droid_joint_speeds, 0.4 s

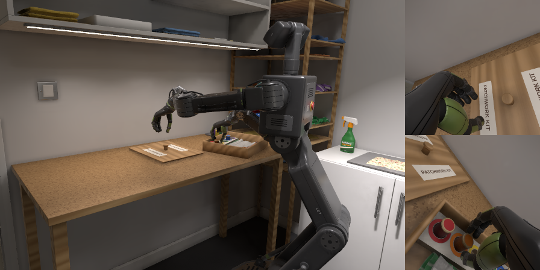R joints 10 23 -19 128 0 -89 24, 453 -216 61, 17 -14 -97, 99 -1 17, 32, tips 15 24 124, 24 71 125, 6 70 125, -10 42 57, -22 41 52. L joints 80 17 -79 73 47 -75 62, 640 57 136, 0 0 -100, -100 -8 0, 31, tips 15 -24 124, 21 -70 125, 4 -70 126, -13 -70 122, -27 -72 109. Torso joints 464. Base. Camera -270 1279 453, 47 -85 -22, -87 -49 3

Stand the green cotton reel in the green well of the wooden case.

[0.12, -0.01, 0.03, 0.08, 0.06, -0.19, -0.04, 0.66, 0.000, 0.000, 0.000, 0.000, 0.000, 0.000, 0.000, 0.000, 0.000, 0.000, 0.000, 0.011, 0.000, -0.002, 0.009, 0.00, 0.00, 0.00, 0.00, 0.00, 0.00, 0.00, 0.68, 0.000, 0.000, 0.000, 0.000, 0.000, 0.000, 0.000, 0.000, 0.000, 0.000, 0.000, 0.000, 0.000, 0.000, 0.000, 0.000, 0.000, 0.000, 0.000]
